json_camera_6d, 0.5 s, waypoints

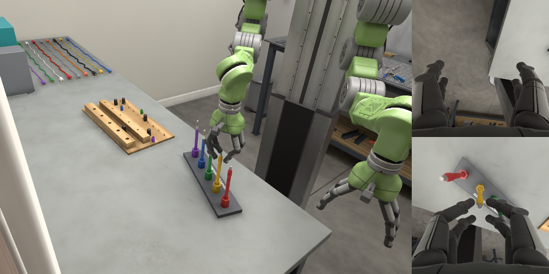R 51 50 891, -8 83 55, -89 -30 33, 19, tips 18 -17 146, 18 18 146, -18 17 146, -18 -17 147. L 339 183 677, -8 84 54, -76 -40 51, 126, tips 18 74 147, 18 -74 147, -18 -74 147, -18 74 147. Base. Camera 670, 8 -84 -54
{"right": {"position": [0.051, 0.050, 0.891], "rotation": [-0.442, 0.462, -0.769, -0.894, -0.301, 0.333], "gripper": 0.019, "thumb": [0.018, -0.017, 0.146], "index": [0.018, 0.018, 0.146], "middle": [-0.018, 0.017, 0.146], "ring": [-0.018, -0.017, 0.147]}, "left": {"position": [0.339, 0.183, 0.677], "rotation": [-0.649, 0.371, -0.664, -0.757, -0.405, 0.513], "gripper": 0.126, "thumb": [0.018, 0.074, 0.147], "index": [0.018, -0.074, 0.147], "middle": [-0.018, -0.074, 0.147], "ring": [-0.018, 0.074, 0.147]}, "base": [0.000, 0.000, 0.000]}

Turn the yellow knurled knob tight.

{"right": {"position": [0.048, 0.050, 0.892], "rotation": [-0.299, 0.503, -0.811, -0.951, -0.228, 0.210], "gripper": 0.000, "thumb": [0.018, -0.008, 0.145], "index": [0.018, 0.008, 0.143], "middle": [-0.018, 0.006, 0.143], "ring": [-0.018, -0.005, 0.144]}, "left": {"position": [0.339, 0.183, 0.677], "rotation": [-0.649, 0.370, -0.665, -0.757, -0.404, 0.514], "gripper": 0.126, "thumb": [0.018, 0.074, 0.147], "index": [0.018, -0.074, 0.147], "middle": [-0.018, -0.074, 0.147], "ring": [-0.018, 0.074, 0.147]}, "base": [0.000, 0.000, 0.000]}
